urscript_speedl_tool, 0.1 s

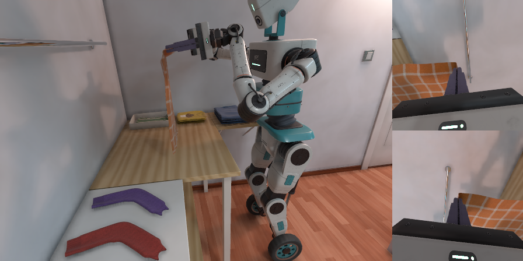R -143 17 1132, -95 14 -29, 14 99 2, 2. L -107 17 864, -99 14 5, -14 -99 -1, 2. Base. Camera 1322, -2 40 92, 100 6 0

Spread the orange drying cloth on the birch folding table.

speedl(in_tool([0.000, 0.000, 0.000, 0.00, 0.00, 0.00]), a=5) # right
rq_move(255) # right
speedl(in_tool([0.000, 0.000, 0.000, 0.00, 0.00, 0.00]), a=5) # left
rq_move(255) # left
set_base([0.015, 0.000, 0.00])
